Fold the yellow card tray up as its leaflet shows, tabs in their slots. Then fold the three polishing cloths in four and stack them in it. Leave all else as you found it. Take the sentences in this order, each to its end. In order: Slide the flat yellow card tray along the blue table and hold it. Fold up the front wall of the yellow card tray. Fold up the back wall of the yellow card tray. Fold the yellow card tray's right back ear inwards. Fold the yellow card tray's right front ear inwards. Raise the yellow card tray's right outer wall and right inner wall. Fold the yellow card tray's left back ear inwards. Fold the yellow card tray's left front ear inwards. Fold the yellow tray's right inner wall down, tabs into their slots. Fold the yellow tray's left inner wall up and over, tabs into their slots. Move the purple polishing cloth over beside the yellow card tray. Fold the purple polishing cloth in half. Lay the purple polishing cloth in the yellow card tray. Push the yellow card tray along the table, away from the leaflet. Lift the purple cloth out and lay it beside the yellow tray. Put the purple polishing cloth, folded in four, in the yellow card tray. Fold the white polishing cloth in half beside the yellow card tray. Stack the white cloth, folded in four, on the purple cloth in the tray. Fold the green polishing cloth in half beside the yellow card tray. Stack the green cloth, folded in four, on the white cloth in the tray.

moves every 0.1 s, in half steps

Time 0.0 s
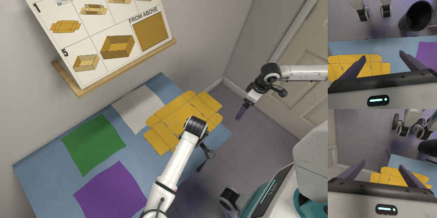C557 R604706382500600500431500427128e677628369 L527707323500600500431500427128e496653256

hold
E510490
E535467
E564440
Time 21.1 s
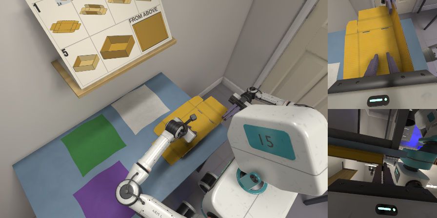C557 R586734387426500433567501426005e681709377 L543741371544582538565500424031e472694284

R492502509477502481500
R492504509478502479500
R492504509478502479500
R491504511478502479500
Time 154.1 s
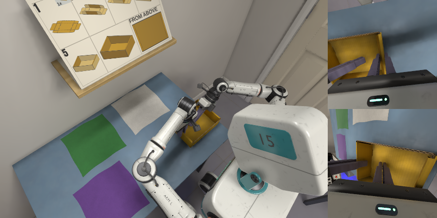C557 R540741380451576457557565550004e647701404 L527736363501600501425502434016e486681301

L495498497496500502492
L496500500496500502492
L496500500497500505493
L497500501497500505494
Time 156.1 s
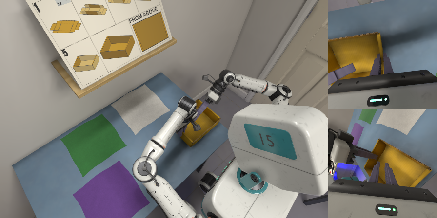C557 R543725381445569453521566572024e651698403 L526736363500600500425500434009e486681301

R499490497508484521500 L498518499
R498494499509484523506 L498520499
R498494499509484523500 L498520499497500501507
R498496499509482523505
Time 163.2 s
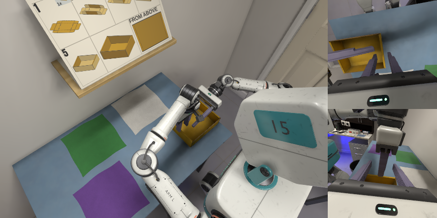C557 R529702367429534438434500575080e651693401 L526716364500600500425500434040e487664301

R500458500e503458499 L500460500e500458500
R500464500e501460498 L500464500e500462500
R500478500e501468498 L500478500e498472499
hold
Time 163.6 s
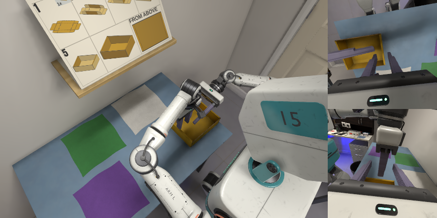C557 R529696366429534438434500575080e651684401 L526710364500600500425500434040e487655301

hold
hold
hold
hold
E505500
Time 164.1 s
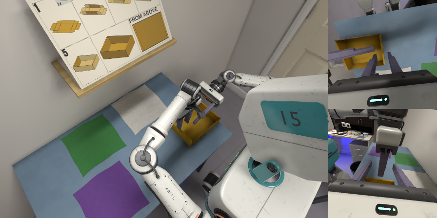C557 R529696367429534438434500575080e651684401 L526710364500600500425500434040e487655301

E526500
E558500
E589500
E606500
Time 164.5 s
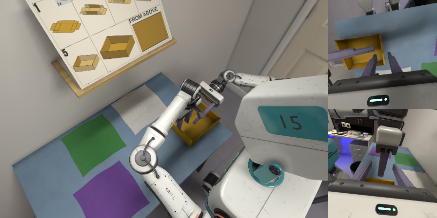C557 R529696367429534438434500575080e651684401 L526710364500600500425500434040e487655301

E602500
E579500
hold
hold
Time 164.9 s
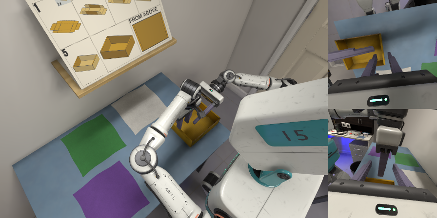C557 R529696367429534438434500575080e651684401 L526710364500600500425500434040e487655301

hold
hold
hold
hold
hold
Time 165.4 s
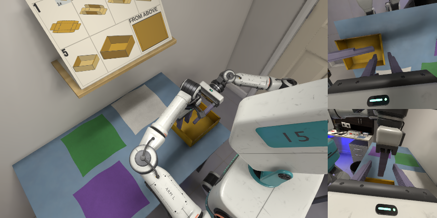C557 R529696367429534438434500575080e651684401 L526710364500600500425500434040e487655301

R492502491503500497500 L488500488500498500500
R481502482507502495500 L474500476499496498500
R476502475509502492500 L467498469500494496500
R476506474510500489500 L465498465500494496503
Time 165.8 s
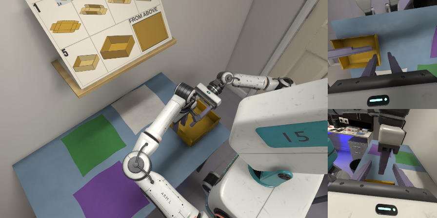C557 R525697362430540440435499576080e647684402 L521710358501600500427501432040e482656297

R473508472510500487500 L462498462499492498500
R470510470508500488497 L458498459498490496500
R469510468507500491500 L457498455498492496500
R469510468508500492500 L454500454498492496500
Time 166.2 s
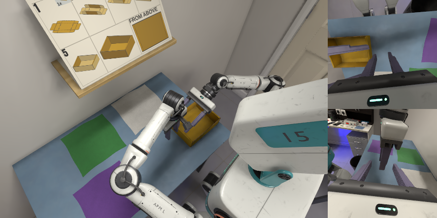C557 R518699356434549443435500576080e636684405 L511709349504600500431503427043e474657286

R469512468507500495500 L454500454498490496500
R466514467507502495500 L453500453498490496500
R466514467506502493500 L454500454498492496500
R469514468506500493497 L454502454498490496503
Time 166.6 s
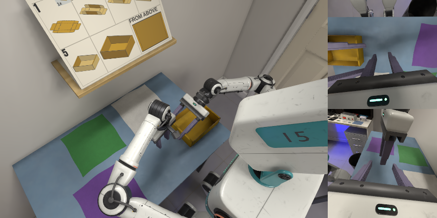C557 R511702348437555446435500576074e624685407 L501710339507600500437505422043e467659274

R467514469506500493500 L454504454498482494500
R467514469506500493500 L455504456499478492504
R467514469506500493500 L455506456500476489500
R469514468507502495497 L455508456498474490500
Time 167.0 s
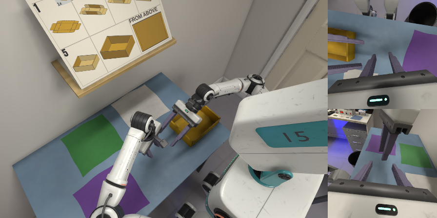C557 R504705341440561448435500576071e612685406 L491711329514599502452508413047e462662260

R468514466507502495500 L455508456498474490500
R467512469506500493500 L455508456498474490503
R467514469506500493500 L455508456498474490500
R468514466504500494497 L456508458498474490500
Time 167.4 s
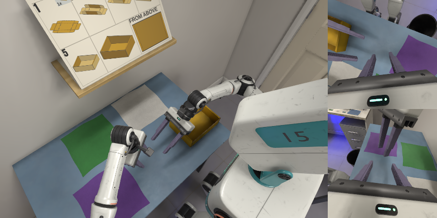C557 R496708334443566451435500576068e599683404 L481713319521598504471510405050e461665246

R469514468504500494500 L456508458500474489500
R467512469507500495500 L453508457501474491503
R468512466507502495500e446482480 L455508456499474492500
R469514468506502493497 L456508458498476490500
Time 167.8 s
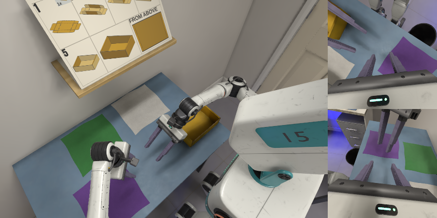C557 R489711327446570454435500576065e587681400 L471714310527596508491511401053e461667233

R468514470506500493500 L454508459498476490500e508496453
R467514469506500493500 L453508457498474490500
R468512466507500495500 L453506457500474489500
R468514466507500495500 L456508458500474489504
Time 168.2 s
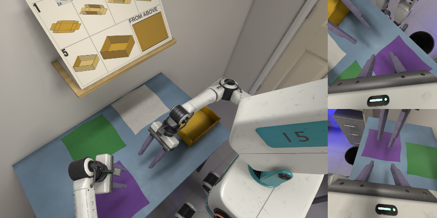C557 R482715319450575457435500576065e576679393 L461716300533593514512510401053e464667223

R467514469506500493500 L456508458499474492500
R467514469506502493496 L454508459499476492505
R469514468507502495500 L454508459498476490500
R470516470505500496495 L453510457498474490505
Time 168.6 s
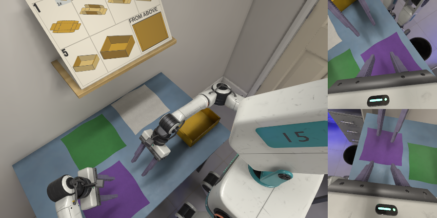C557 R475718312453579461436500576065e566677385 L451718291537591519531508405059e466668216

R470518471504500494500 L454510459499474492500
R472522471504500494500 L457512460501474491500
R472524471505500496500 L458518459501476491500
R473526472505502496500 L459524461499478492500
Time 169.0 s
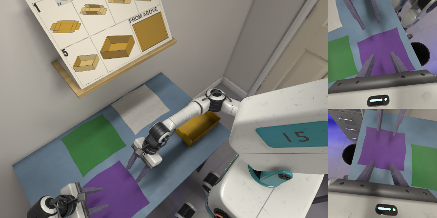C557 R468723306457583464435500576060e558676376 L441721282539588527549505413059e468668211

R476528474505502496500 L462528466499480492500
R476528475505500496500 L465530469499482494500
R478526479 L470530470498484494500
R482524479504500498500 L473530472498486496500
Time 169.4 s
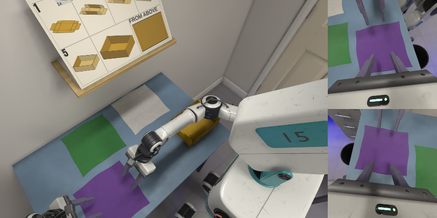C557 R463729301460585466436500577060e553677367 L434728275540586531561501420059e468670211

R484522483 L477528477498490496500
R487518484502500499500 L481524480499492498500
R492510492 L489512490
hold
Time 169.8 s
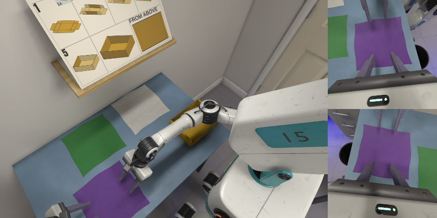C557 R461732298460586467436500576060e550678362 L430732272539586533564500423059e468671211

R500500500 L500500500500500500500
hold
hold
R500506500 L500506500
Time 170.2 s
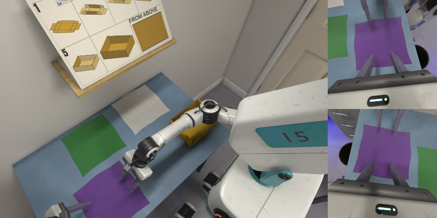C557 R461732298460586467436499576060e550678362 L430732272539586533564500423059e468671211

R498512501 L499514503
R496520502 L497520503
R498524501499500498500 L497524503
R499524503 L497526503
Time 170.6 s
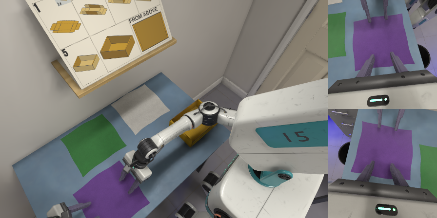C557 R461737298461586467436500576060e550680361 L430736272540586533564500423059e468672212

R499524503 L497526503
R499520503 L499520503
R498512501 L498514501
R498506501 L498508501
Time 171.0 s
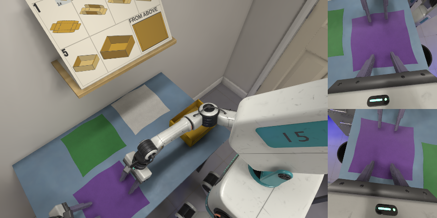C557 R460740299461586467435500576060e551682360 L430740273540586533564500423059e468674213

hold
hold
hold
R500502500
R500504500 L500502500
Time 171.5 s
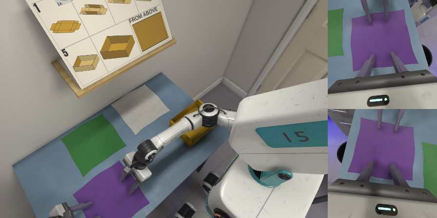C557 R460741299461586467436500576060e551682360 L429741273539586533564500423059e468674213

R500506500 L500504500
R500506500
R500508500 L500502500
R502510499 L500504500
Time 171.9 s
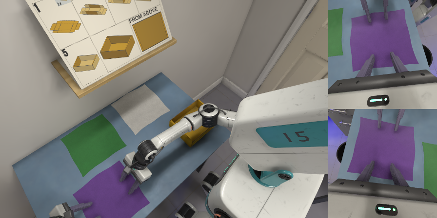C557 R460741299461586467436500577060e551682360 L430741273539586533564500423059e468674213

hold
hold
hold
L500502500
L500504500
R503508501
L500506500
hold
R500510500
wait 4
R500510500501502497494 L500506500500500500495
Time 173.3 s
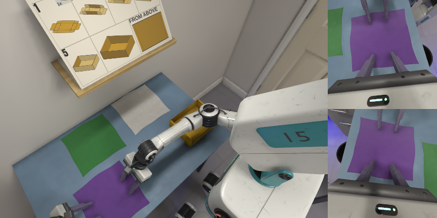C557 R460741299460586467436500577060e551683360 L430742273539586533564500423059e468674213

hold
hold
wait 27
R503510501
hold
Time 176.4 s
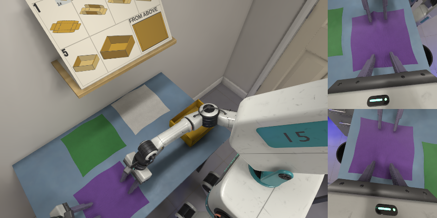C557 R460741299460586467436500577054e551682360 L430742273539586533564500423054e468674213

hold
hold
hold
hold
R501512502
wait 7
R503510501
hold
hold
R501512502
hold
hold
R501512502499500498494 L498506501500500500494
hold
hold
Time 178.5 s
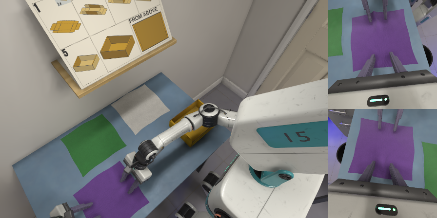C557 R460741299460585467436500577053e551683360 L430742273539586533564500423054e468675213

hold
hold
R502510499
hold
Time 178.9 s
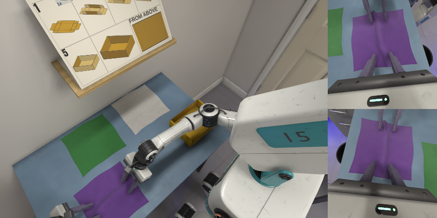C557 R460741299460585467436500577048e551683360 L430742273539586533564500423048e468675213

R502512499
hold
hold
R503510501501498497500
hold
hold
R502512499
hold
hold
R503510501
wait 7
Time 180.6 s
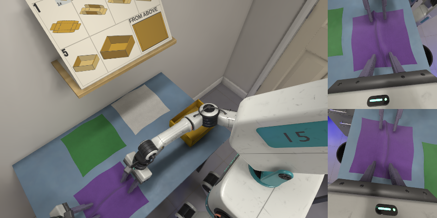C557 R460741299460585467436500577048e551683360 L430742273539586533564500423048e468675213

hold
hold
R500512500
hold
R503510501
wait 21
R500510500501500497494 L499506498498500501494
hold
L500506500500500500500
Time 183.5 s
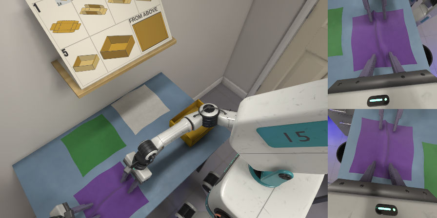C557 R460741299460586467436500577043e551682360 L430742273539586533564500423047e468674213

hold
hold
hold
hold
R501508502
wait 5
R501510502
hold
hold
hold
hold
R501508502
hold
L499504498
hold
L500506500
R501510502
hold
hold
hold
R501508502
L500504500
hold
hold
L499506498
hold
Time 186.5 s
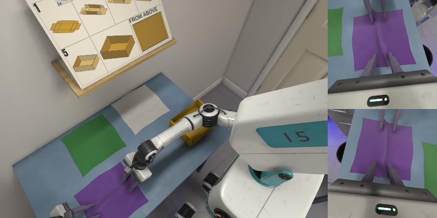C557 R460741299461586467436500577042e551682360 L430742273539586533564500423042e468674213

hold
R501510502 L500504500
hold
L500506500
hold
hold
R501508502
hold
hold
L499504498
hold
R501510502
L500506500
hold
R501508502
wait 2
R501510502500500500494 L500506500500500500494
hold
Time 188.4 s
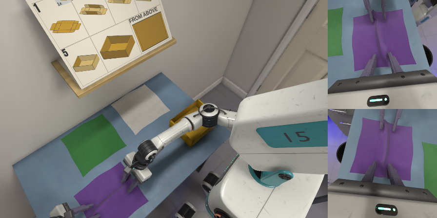C557 R460741299460585467436500577042e551683360 L430742273539586533564500423042e468674213

R501508502501502497500
hold
R502510499
hold
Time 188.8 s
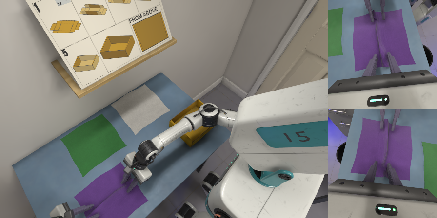C557 R460741299460586467436500577036e551682360 L430742273539586533564500423036e468674213

L499504498
hold
L500506500
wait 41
R500510500499498498494 L499504498500500500494
hold
L500506500500500500494
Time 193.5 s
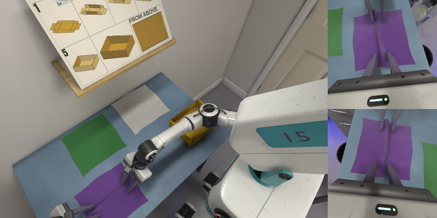C557 R460741299460585466436500577036e551683360 L430742273539586534564501423036e468674213

hold
hold
hold
hold
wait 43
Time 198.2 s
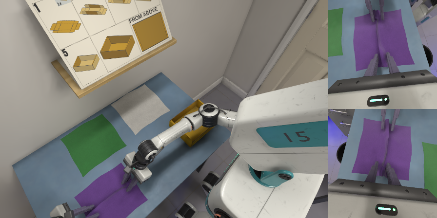C557 R460741299460585466436500577030e551683360 L430742273539586534564501423030e468674213

R503512501501500497494 L498504501498500501494
hold
R503510501 L500506500
hold
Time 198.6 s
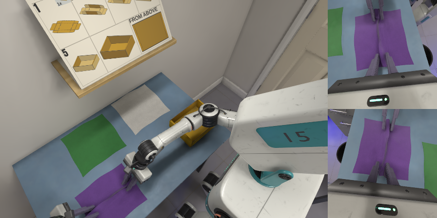C557 R460741299460586467436500577024e551683360 L430742273539586533564500423025e468674213

L499506498
L499504498499500498500
hold
L500506500
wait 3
R501512502 L499506498
hold
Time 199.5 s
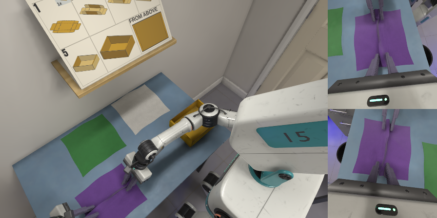C557 R460741299460586466436500577024e551683360 L430742273539586533564500424025e468675213

hold
R501510502
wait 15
L499504498
hold
L500506500
hold
hold
hold
hold
hold
hold
hold
hold
hold
hold
hold
L499508498
hold
L500506500
hold
hold
hold
R501510502502502499494 L499508498500500500494
L499506498
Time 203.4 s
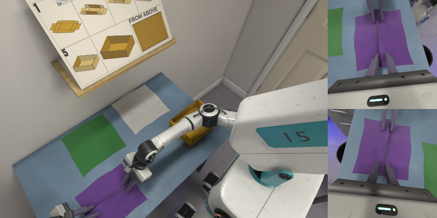C557 R460741299460586467436500577024e551682360 L430742273539586533564500424025e468675213

hold
R501512502501500497497
L500508500
R501510502
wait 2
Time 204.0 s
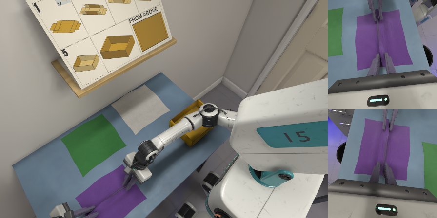C557 R460741299460586467436500577016e551682360 L430742273539586534564500424019e468675213

R501512502
R501512502499500498503
R501510502
hold
hold
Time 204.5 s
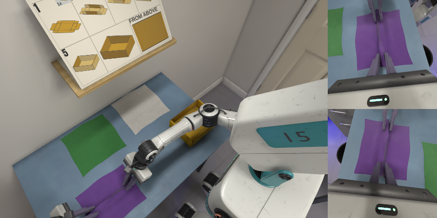C557 R460741299460585466436500577017e551683360 L430742273539586534564500424019e468675213

hold
R501512502502500499497
hold
R501510502
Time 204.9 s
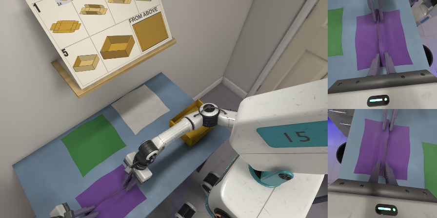C557 R460741299460585467436500577019e551683361 L430742273539586534564500424019e468675213

R501510502501500497496
R501510502501500497510
R501510502501500497503
hold
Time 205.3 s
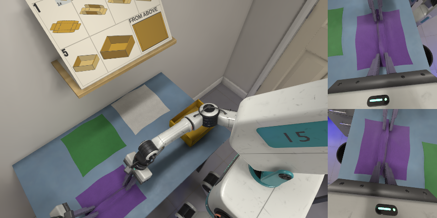C557 R460741299460585467436500577020e551683360 L430742273539586534564500424019e468675213

L499506498
hold
L500508500
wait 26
R501510502501500497494 L499506498500500500494
hold
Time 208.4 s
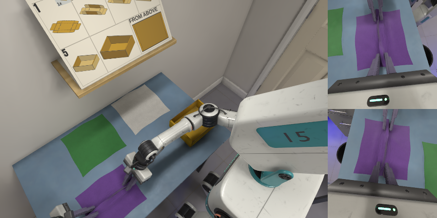C557 R460741299460586467436500577017e551683360 L430742273539586534564501424019e468675213

L500508500498500501494
R501510502502500499497
L499508498499500498497
hold
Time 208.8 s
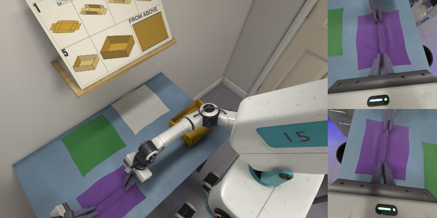C557 R460741299460585467436500577009e551682360 L430742273540585534565500424012e468675213

R501510502501500497497 L499506498498500501496
hold
R499512503501500497504
L497508499
